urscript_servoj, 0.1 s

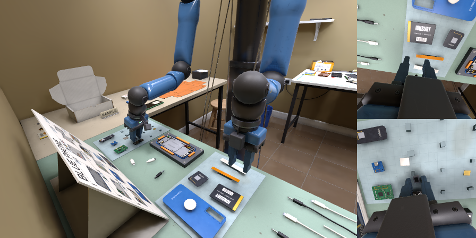R joints -12 12 79 -18 -93 96, 508 -195 822, 3 -31 -95, -100 -9 0, 24. L joints 10 4 106 0 -110 -10, 451 282 903, 0 0 -100, 0 -100 0, 34. Torso joints 747. Base. Camera 834 442 1252, -61 -64 -46, -70 71 -6
servoj([-0.2099, 0.2143, 1.3788, -0.3153, -1.6309, 1.6789]) # right
rq_move(190) # right
servoj([0.1765, 0.0761, 1.8441, -0.0004, -1.9159, -0.1755]) # left
rq_move(163) # left
set_torso([0.747])
set_base([0.000, 0.000, 0.0000])

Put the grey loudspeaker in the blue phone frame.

servoj([-0.2077, 0.2135, 1.3699, -0.3146, -1.6195, 1.6797]) # right
set_base([0.000, 0.000, 0.0002])
